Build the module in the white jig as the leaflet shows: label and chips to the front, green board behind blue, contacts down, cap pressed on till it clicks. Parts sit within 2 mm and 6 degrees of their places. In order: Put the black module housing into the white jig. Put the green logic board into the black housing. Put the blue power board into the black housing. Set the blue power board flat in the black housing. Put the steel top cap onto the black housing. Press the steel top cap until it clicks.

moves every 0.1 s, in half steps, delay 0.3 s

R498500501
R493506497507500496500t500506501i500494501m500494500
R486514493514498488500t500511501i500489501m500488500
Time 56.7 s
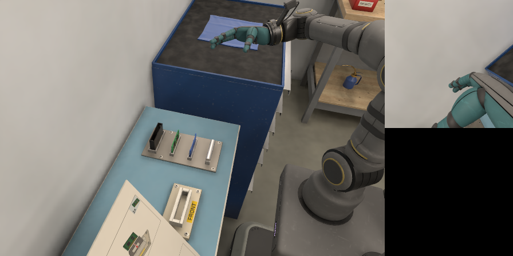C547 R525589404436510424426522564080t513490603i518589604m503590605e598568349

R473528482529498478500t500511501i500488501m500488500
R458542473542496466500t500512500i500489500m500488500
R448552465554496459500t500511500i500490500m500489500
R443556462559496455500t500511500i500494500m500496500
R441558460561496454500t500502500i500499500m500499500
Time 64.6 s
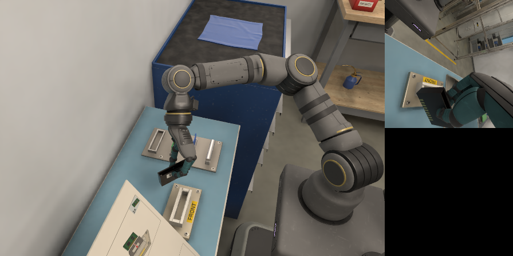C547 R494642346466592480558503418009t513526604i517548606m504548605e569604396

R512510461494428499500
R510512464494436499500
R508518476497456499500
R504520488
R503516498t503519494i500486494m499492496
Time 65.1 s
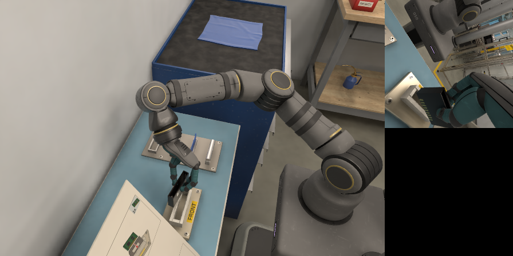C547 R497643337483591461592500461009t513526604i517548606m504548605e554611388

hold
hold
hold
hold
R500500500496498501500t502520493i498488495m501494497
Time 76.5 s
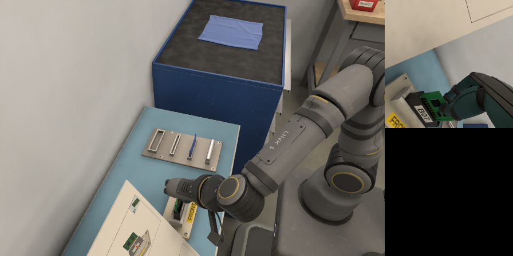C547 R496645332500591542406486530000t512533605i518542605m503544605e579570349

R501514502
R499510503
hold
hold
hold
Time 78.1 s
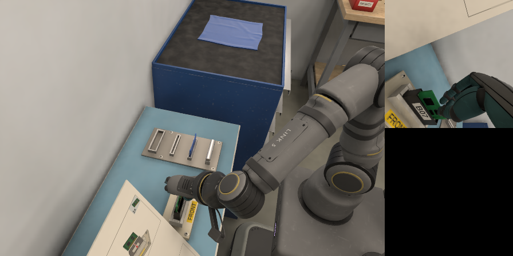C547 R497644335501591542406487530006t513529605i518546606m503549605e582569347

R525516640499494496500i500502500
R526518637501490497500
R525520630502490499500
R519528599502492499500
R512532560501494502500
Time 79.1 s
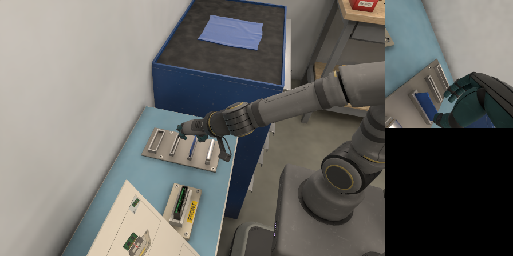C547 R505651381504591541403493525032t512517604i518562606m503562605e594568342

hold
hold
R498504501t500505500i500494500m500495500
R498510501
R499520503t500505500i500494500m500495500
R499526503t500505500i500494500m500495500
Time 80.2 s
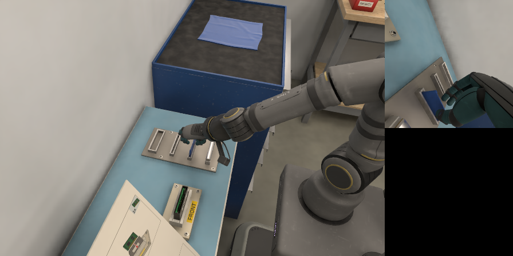C547 R505656382504591541403493525015t513524604i518552606m503553605e591568346

Rt500505500i500494499m500495500
Rt500505500m500495500
Rt500505500m500495500
Rt501509496i499493497m500498498
Rt502518492i499486494m501496497
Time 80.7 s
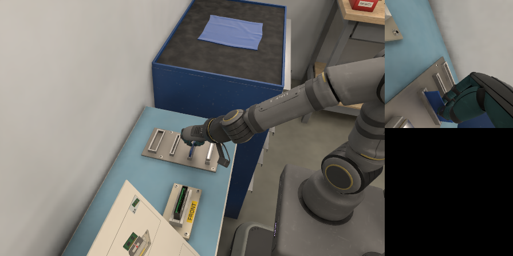C547 R505657381504591541403493525002t513530605i518544606m503546606e591568346

Rt503525487i498481491m501493495
hold
R499490503i501480490
R499476503
R499448503502500499500t503523489i498481490
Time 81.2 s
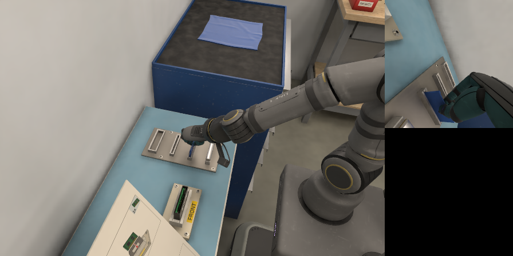C547 R505657381504591541403493525000t512533604i515543605m504544604e591568346

R499428498501496497500
R494426487500478490500
R488440475499456484500
R484460465499438477500
R480472460498428475500
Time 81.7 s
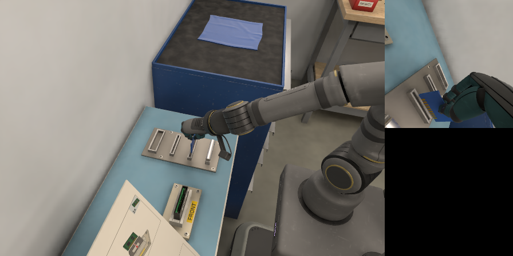C547 R505648381504591541403494524000t513533604i518542605m504544604e594568342

R481480457498424472500
R481482457498422472500
R481482457497422471500
R481480457497424471500
R481480457498424472500
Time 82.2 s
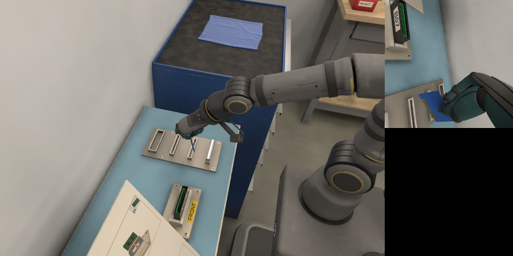C547 R501640374501591542403510479000t513533604i518542605m504544604e597567343

R482480459498424472500
R482482459498422475500
R483484461496422476500
R487486460494424480500
R491490462490424482500
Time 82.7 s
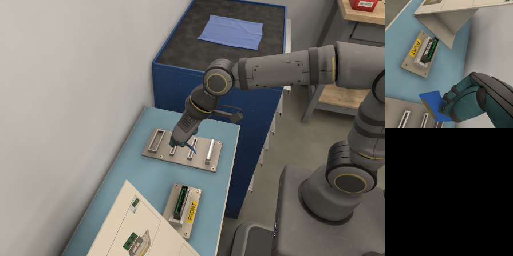C547 R498636364497592540433528432000t513533604i518542605m504544604e590568348

R496494462487424487500
R500500464483424492500
R504502466479424497500
R506506467476424500500
R508506468474424501500
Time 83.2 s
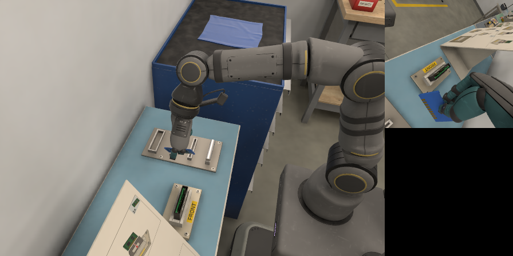C547 R495634355489595531484529406000t513533604i518542605m504544604e579571352

R508508468474424501500
R508508468474424501500t504524489
R506508467474424501500
R505508468474424501500
R505508468474424501500
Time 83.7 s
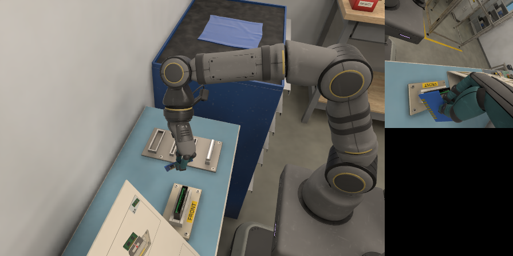C547 R496635347479598504538512408000t513533604i518542605m504544604e571575357

R505510468474424501500
R504510466474424501500
R503512469474428501500
R503514472478436500500
R504518481486458500500
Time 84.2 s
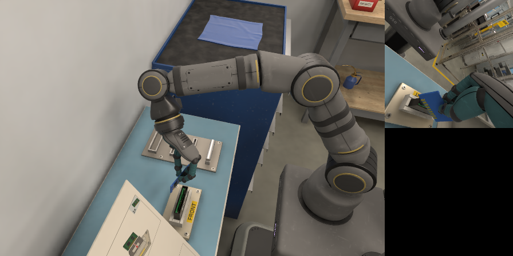C547 R498637339484595475581498442000t513533604i518542605m504544604e560582361

R502520489493478500500
R501516497
hold
hold
R501500502t505524488m500494497
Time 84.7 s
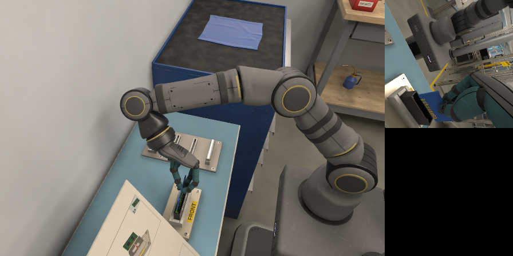C547 R499640334496591460596493474000t513533604i518542605m504544604e552589361

hold
hold
hold
R498502501497504492500
R498506501497508485500
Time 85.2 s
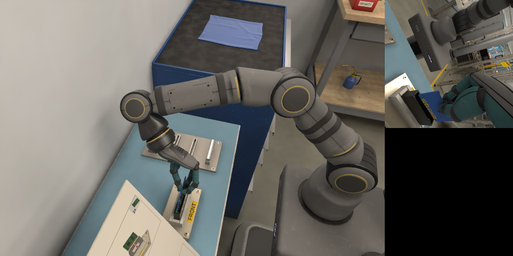C547 R498641334496591459596493475000t513533604i518542605m504544605e551590361

R498510501497508485500
R500510500
R504508499
R507508500
R506510501
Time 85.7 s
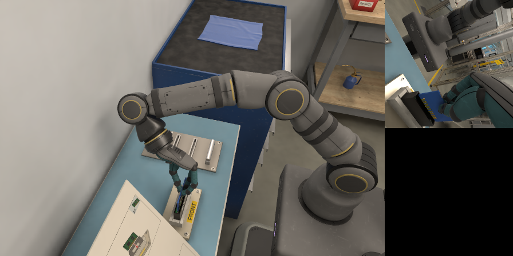C547 R498642334501591458595486471000t513533604i518542605m504544605e550592361

R503512501
R498512501
R498514501
R499514503
R501514502
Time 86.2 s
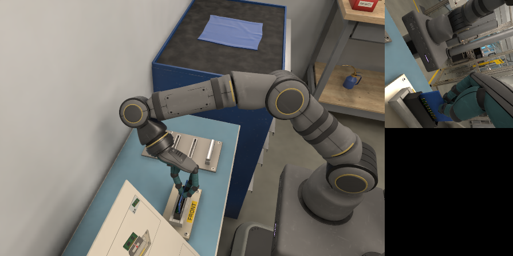C547 R499645333501591458595485471000t513533604i518542605m504544605e550592361

R501514502
R500512500
R498508501
hold
R501500502
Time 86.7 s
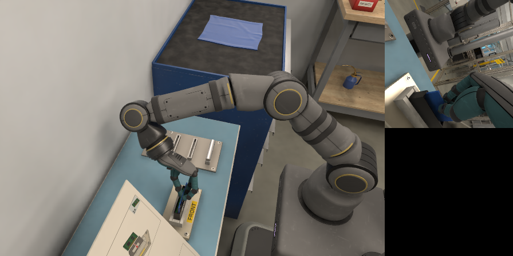C547 R499648333501591458595485471000t513533604i518542605m504544605e549593362

hold
hold
R501500502t503518492i498486494m500495498
R498502501t501506498i499495498m500498499
R498500501t500499500i500501500m500501500
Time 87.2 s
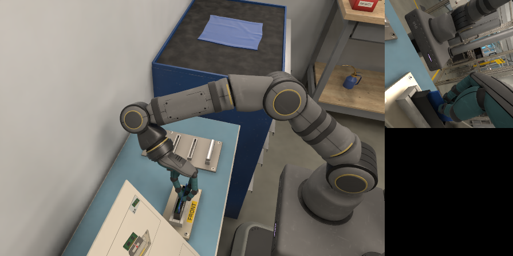C547 R499649333501591458595485471000t513533604i518542605m504544605e549593362

R499494503500502500500t500499500i500502500
R502474503t500499500i500504501m500502500
R507456510500508500500t500499499i500504500m500503500
R516460530503528501500t500496500i500509500m500506500
R527476554506552501500t500489499i500519499m500511500
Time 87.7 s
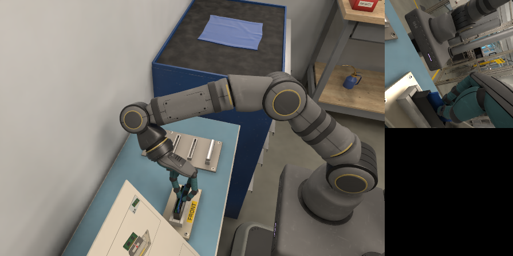C547 R499648334501591458594485470001t513530604i518542605m504545605e549593362

R537496572508570502500t500484500i500522498m500516500
R541504578508578502500t500482500i500521499m500518500
R541506581510580500500t500482500i500518500m500519500
R541506581507580500500t500482500i500517500m500519500
R541506581509580499500t500481499i500517500m500519500
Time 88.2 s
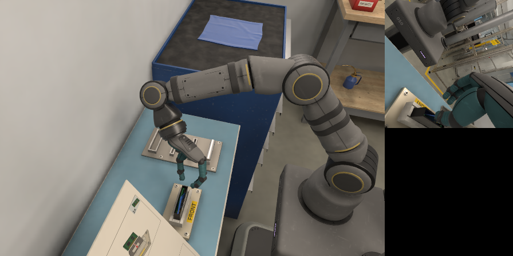C547 R503643342488592463582488444029t513518604i518561605m504559605e558585365

R541508581508580502500t500485499i500514499m500516500
R539508580510578500500
R539508580510578500500i500504499
R538508578510578500500i500502500
R537510576508578502500
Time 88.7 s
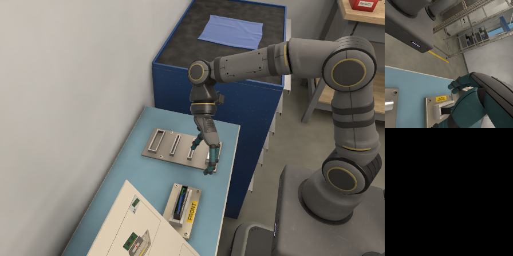C547 R511645360471594481536493407080t513492604i518586605m504586605e577574363

R529518565507566500500
R522528550506550501500
R512534528503528501500
R506534513
R501522504
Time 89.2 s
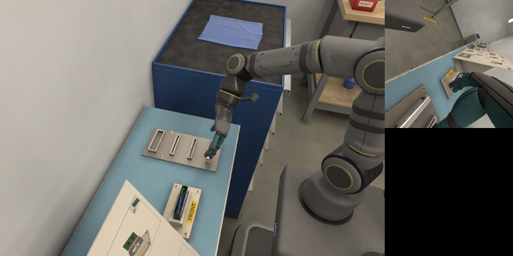C547 R518648376466594505482499402080t513490603i518589604m504589605e589569356

hold
hold
R500500500
hold
hold
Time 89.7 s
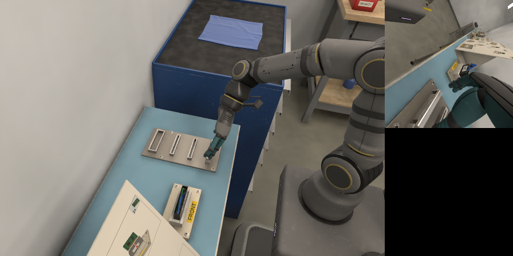C547 R519653379466594509474500403080t513490603i518589604m504589605e589569356

Ri499500500m499495500
R498500501i497500500m499473495
Ri496500500m500453478
Ri496500500m502456464
Rm502474466
Rm501491479
hold
Rm500499495
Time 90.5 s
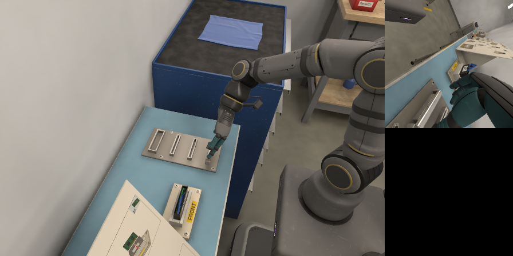C547 R519653379466594509474500403065t513490603i514589604m504545586e589569356

Rm500500496
Ri501501500m500500501
Ri502502500m499504518
Ri504502500m498524537
Ri504501500m498544537
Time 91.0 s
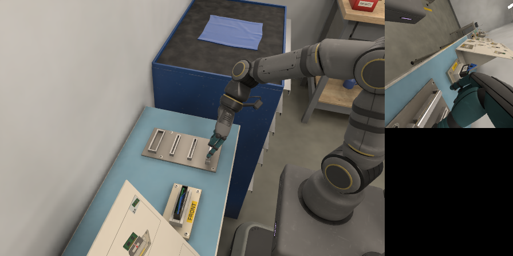C547 R519653379466594509474500403059t513490603i513588604m505536564e589569356

Rm499545524
Rm500533508
Rm500517501
hold
R500496500t500502501i500498501m500498499
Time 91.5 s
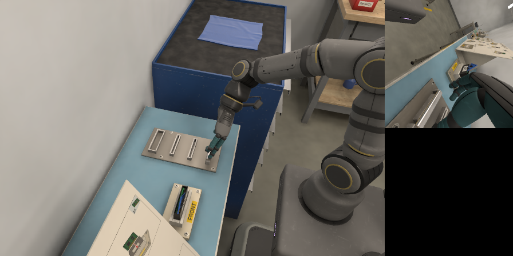C547 R519653379466594509474500403078t513490603i517589604m503573605e589569356

R498474497499504498500t500508501i500492501m500490499
R493452490495512496500t500511501i500488501m500489500
R484450472484530494500t500512501i500488500m500488500
R475462452473548489500i500489499m500488500
R467478438464562486500t500506499i500489500m500488500
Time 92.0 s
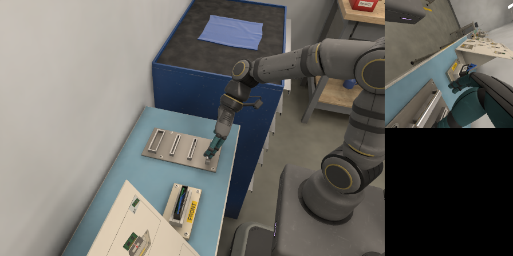C547 R519652379467594509474500403080t513491604i518586605m503585605e590569355

R464482433461566485500t500503498i500488500m500488500
R464486433461568485500t500506499i500494500m500495500
R464484433461568485500t500510500i500495500m500495500
R465486434461570485500t500501500i500499500m500499500
R465484434461570485500t500506499i500494499m500496499
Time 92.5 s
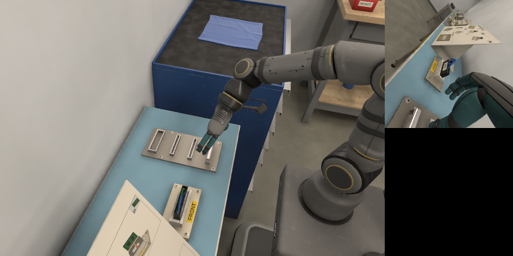C547 R514644369476597501443487419049t513505605i518567605m503566605e594568349

R467486433462570487500t500501500i500498500m500499500
R467486433462568487500t500505500
R467486433462568487500t500504500i500499500m500499500e527506458
R468486435461568485500t501514498i500492499m500496499e522508458
R467486433461570485500t500502500i500499500m500499500
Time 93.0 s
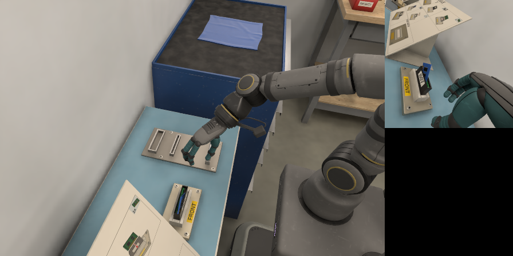C547 R507641354483597484410478462035t513513604i518560605m503561605e599567341

R468488435462568487500i500503500m500501500
R472496441466560489500i500505501
R479508454473548492500
R485520471482530495500m500501500
R491528487491514497500
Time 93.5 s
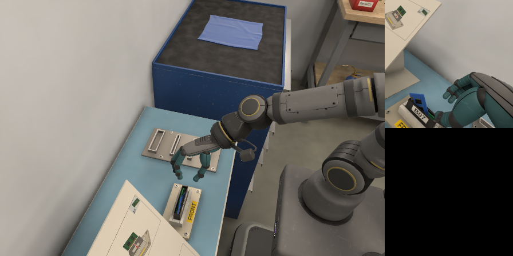C547 R501638339481592466402485516027t513519604i518559605m503560605e604569332

R496522498
R499512503
R501504502500500500500
hold
hold
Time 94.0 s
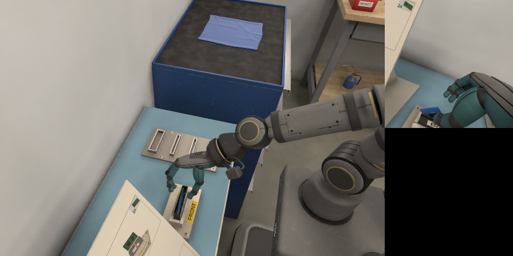C547 R497642332476588460408493539032t513517604i518561606m503562605e603569332

R499504503t500503500i500496500m500498500
R499510503t500505500i500494500m500495500
R498520501500498500500t500505500i500494500
R498526501500496500500t500505500i500494500m500495500
R498526501499496498500t500504500i500494500m500495500
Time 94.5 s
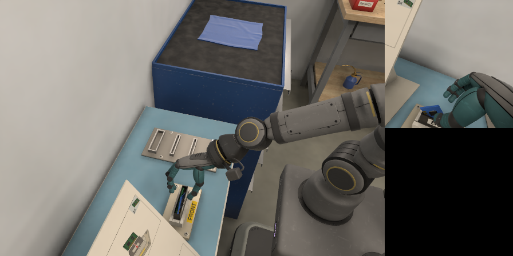C547 R498643332476588460408493539030t513518604i518560606m503561605e603569332

R499520503t500504500i500494500
R498512501499498498500t500504500i500494500m500495500
Rt500504500i500494500m500495500
Rt500504500i500493500m500495500
Rt500505500i500493499m500495500
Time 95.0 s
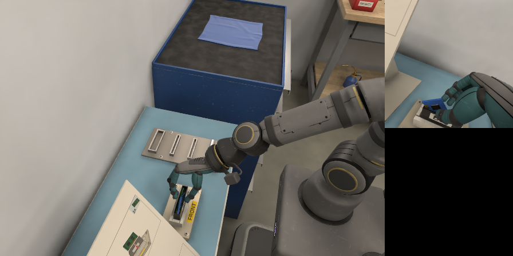C547 R497647332478588459407494537015t513524605i518551606m503553605e600568337

Rt500505500i500495499m500495500
Rt500505500m500495500
Rt499500500i500499500m500495500
Rt501509497i499493498m500498499
Rt502519492i498486494m500496497
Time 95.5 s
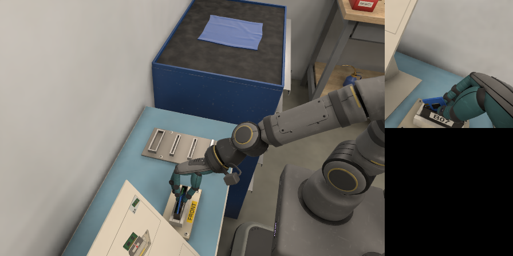C547 R497648332478588459407494536002t513530605i518543606m503546605e599568337

Rt503527486i498482490m501494495
Rt503525488
Rt503527487i495483491m501491496
Rt504526488i496481491
R498498501
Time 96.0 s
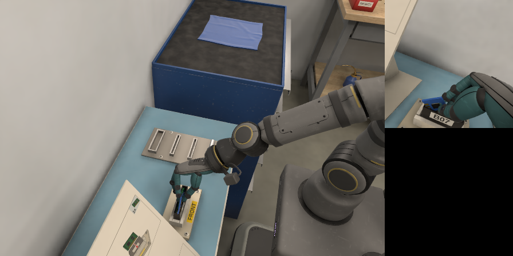C547 R497648332478588459407494536000t513532604i520541605m504544604e599568337

hold
hold
hold
R498496501
R499492503
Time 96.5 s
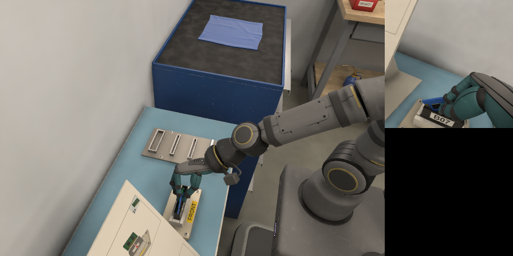C547 R497648332478588459407494536000t512532604i518541605m505544605e599568337

R498484501
R499478503
R498478501
R498484501
hold
R501496502t505527487
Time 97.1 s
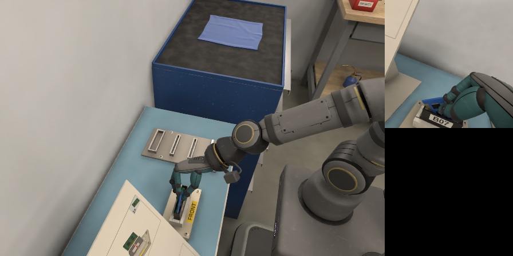C547 R497646332478588459407494536000t512532604i518541605m505544605e600568336

hold
hold
hold
R498500501
Re501498512
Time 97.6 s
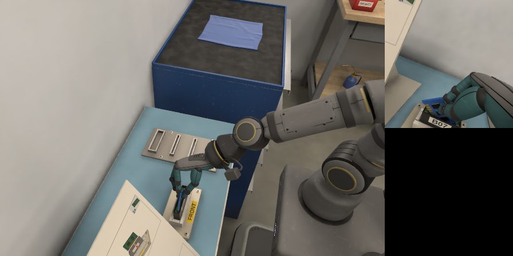C547 R497644332478588459407494536000t512532604i518541605m505544605e601568334

Re501496523
Re501496530
Rt506527487m499491495e501496530
Re502496528
hold
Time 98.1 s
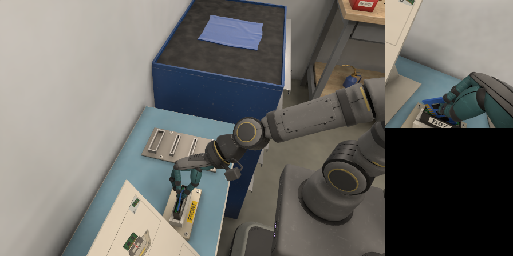C547 R497644332478588459407494536000t512532604i518541605m505544605e601568336

Re500498524
Rm502493496
R500496500502500499500e503500519
R499486498505502497500
R498476497513506494500
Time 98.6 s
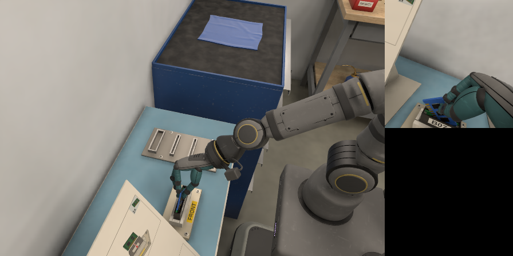C547 R497644332478588459407494536000t513532604i518541605m502543605e601568341

R497468495522510490500
R497468495533510488500
R496476493539508486500
R497484492543504488500
R497492492545502489500
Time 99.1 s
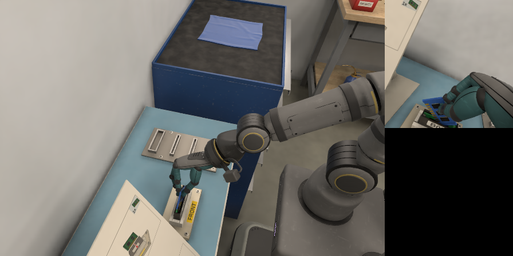C547 R497640331480592467408494539000t513532604i518541605m503543605e603568340

R496496491545502489500
R496502491545502489500
R498506489545500489500
R498510489547500490500
R498512489547500490500
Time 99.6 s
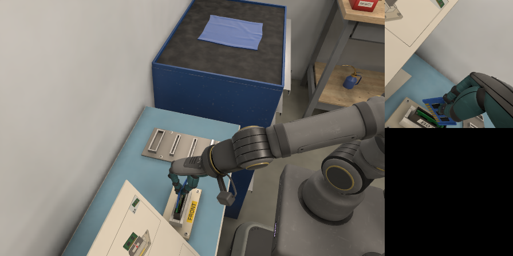C547 R497637330488599498409490539000t513532604i518541605m503543605e602570329

R499514491544500490500
R500516493539500490500e481522455
R499512496529500493500e484514472
R499508498519500497500e488506486
Re494504495
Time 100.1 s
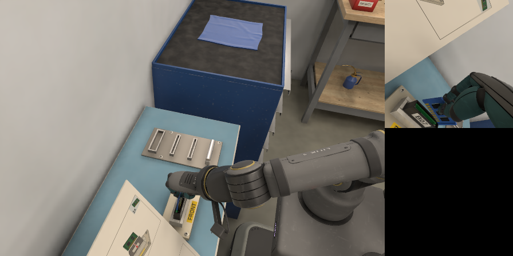C547 R497640329496595531408484535000t513532604i518541605m503543605e599574317

hold
hold
hold
R498500501499498498500
R498504501499496496500
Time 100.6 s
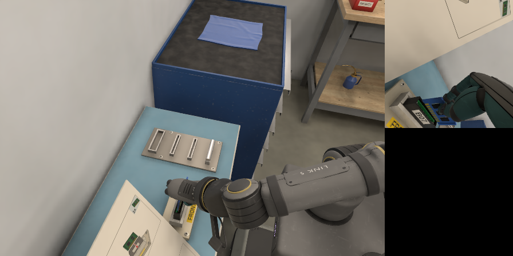C547 R497641329498591541407483534000t513532604i518541605m503543605e597576313

R498508501501492494500
R498508501501494494500
R499508503
R501508502
R504510502
R504512502
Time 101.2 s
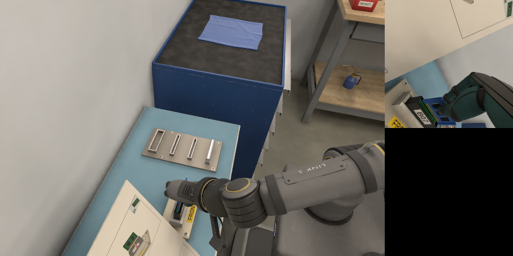C547 R497642329499591542406485530000t513532604i518541605m503543605e596576314

R503512501
R500514500
R498514501
R498514504
R498514504
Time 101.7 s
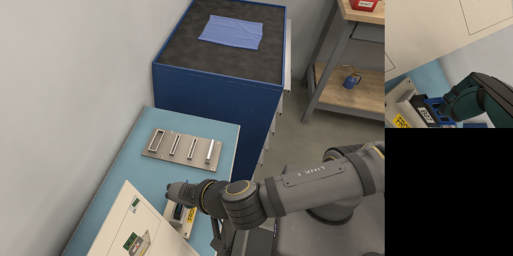C547 R497644329499591542406486530000t513532604i518541605m503543605e596576313

R498514504
R498514501
hold
hold
hold
